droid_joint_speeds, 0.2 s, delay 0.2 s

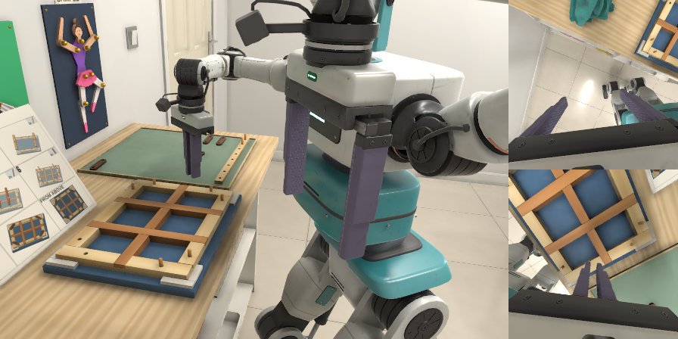R joints 82 72 -77 132 -89 95 38, 332 -284 97, 0 0 -100, 36 -93 0, 14. L joints 5 128 23 117 136 -94 35, 301 321 313, 0 0 -100, 0 -100 0, 128. Torso joints 316. Base. Camera 504 660 537, -31 -86 -41, -94 33 3

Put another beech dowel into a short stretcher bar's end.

[0.00, 0.01, 0.01, 0.02, 0.00, -0.01, -0.03, 0.89, 0.03, -0.02, -0.02, 0.01, -0.01, -0.02, 0.00, 0.00, 0.000, 0.000, 0.000, -0.05]
